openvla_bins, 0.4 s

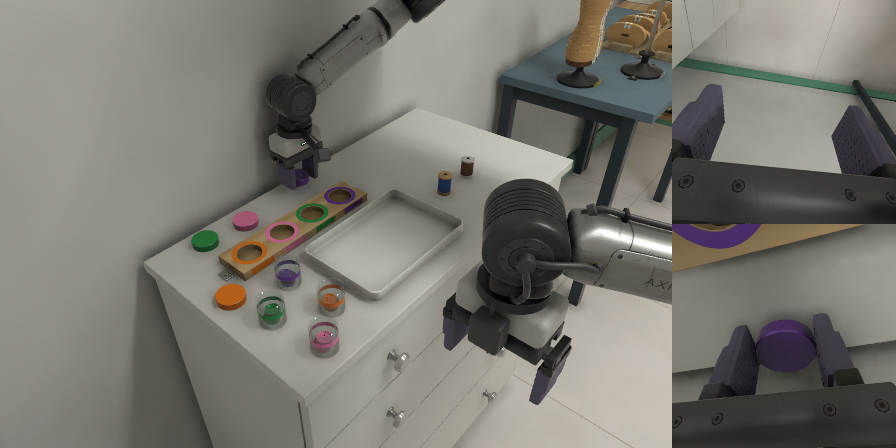R -75 -99 1106, 5 79 61, -72 45 -53, 48. L 176 144 582, 5 79 61, 72 39 -57, 94. Base. Camera 618, -5 -79 -61

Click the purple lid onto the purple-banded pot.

127 151 70 128 128 128 104 128 128 128 128 128 128 255 128 128 128
